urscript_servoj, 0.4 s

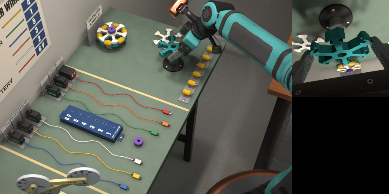R joints 25 -16 119 26 52 -50, 566 -151 93, 54 13 -83, -23 97 0, 102. Camera -41 738 1164, 41 -47 -78, -78 -63 -2
servoj([0.4352, -0.2781, 2.0835, 0.4502, 0.9085, -0.8648])
rq_move(18)

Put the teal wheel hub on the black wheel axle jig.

servoj([0.4390, -0.2791, 2.0909, 0.4508, 0.9048, -0.8707])
rq_move(41)
